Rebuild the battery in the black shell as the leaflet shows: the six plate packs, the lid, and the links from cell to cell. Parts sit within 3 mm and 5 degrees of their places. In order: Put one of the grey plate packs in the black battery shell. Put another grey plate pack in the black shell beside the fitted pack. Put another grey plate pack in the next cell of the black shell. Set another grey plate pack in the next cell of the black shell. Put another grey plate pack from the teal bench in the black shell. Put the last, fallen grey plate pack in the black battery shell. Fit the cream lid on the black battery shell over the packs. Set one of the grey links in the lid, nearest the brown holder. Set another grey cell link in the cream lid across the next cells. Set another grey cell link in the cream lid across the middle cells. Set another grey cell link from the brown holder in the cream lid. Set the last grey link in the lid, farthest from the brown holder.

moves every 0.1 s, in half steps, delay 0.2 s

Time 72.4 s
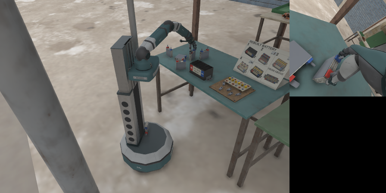C538 R608749749511599493554500584088t515497624i521600625m504600626e538652670

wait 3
Rt500506501i500495501m500499500
Rt501500500i500500501m500500501
Rt500498500i500502500m500502500
Rt500496500i500502500m500504500
Rt500493499i500505499
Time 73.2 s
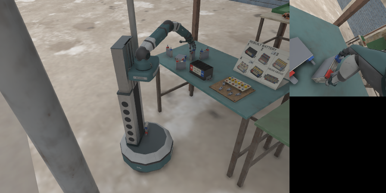C538 R608749749515599492549500587090t515496624i520602625m504601627e538651670

Rt501493498i501505498m500503499
Rt501496499i501502499m500502499
R500498497500500500500i501501500
hold
Rm500501500
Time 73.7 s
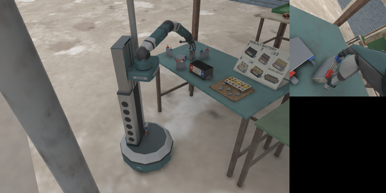C538 R607749749515599492549500587096t515487623i521604625m504605626e538652670

hold
hold
R500490500
R500476500
R495460494503504500500
R487446482508510504500
